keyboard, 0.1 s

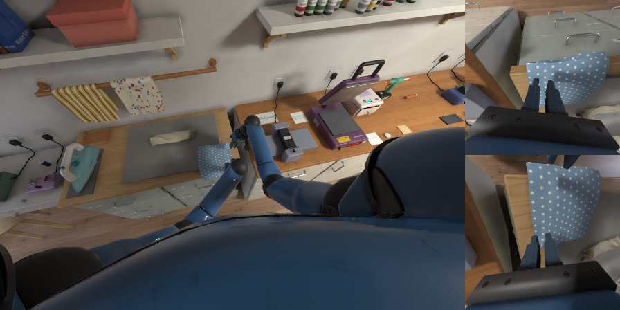R 3 779 487, -41 91 0, -85 -38 -36, 14. L -9 801 349, -16 91 37, -98 -17 -1, 16. Base. Camera 1718, 0 88 48, 100 0 0

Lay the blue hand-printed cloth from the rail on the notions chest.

L> a1 s1
